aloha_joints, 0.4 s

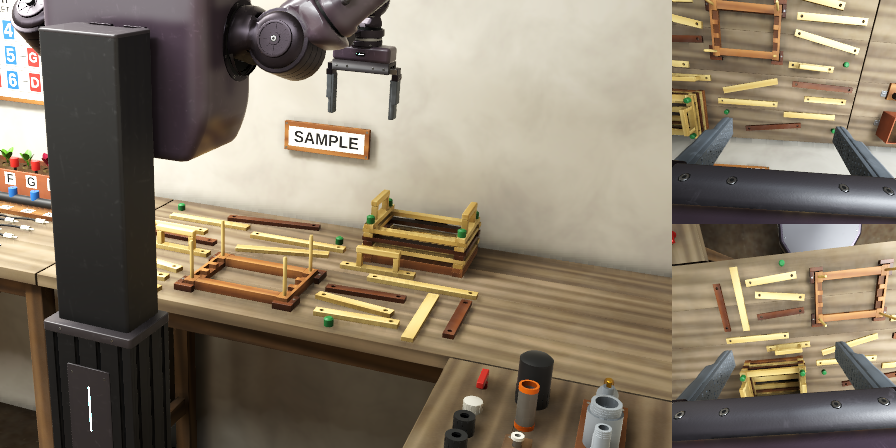R joints -17 129 34 131 -71 35 155, 366 -255 1198, 0 0 -100, 0 100 0, 110. L joints 138 20 -123 92 -75 44 155, 502 112 1253, 0 0 -100, 0 100 0, 110. Torso joints 850. Base. Camera -1168 -775 1535, 89 32 -33, 36 -93 4
[2.409, 0.349, -2.155, 1.610, -1.313, 0.763, 2.697, 1.00, -0.289, 2.257, 0.591, 2.292, -1.235, 0.608, 2.705, 1.00, 0.850, 0.000, 0.000, 0.000]

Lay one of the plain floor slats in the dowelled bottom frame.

[2.414, 0.356, -2.152, 1.621, -1.314, 0.761, 2.700, 1.00, -0.283, 2.255, 0.594, 2.300, -1.237, 0.610, 2.711, 1.00, 0.850, 0.060, -0.026, -0.002]
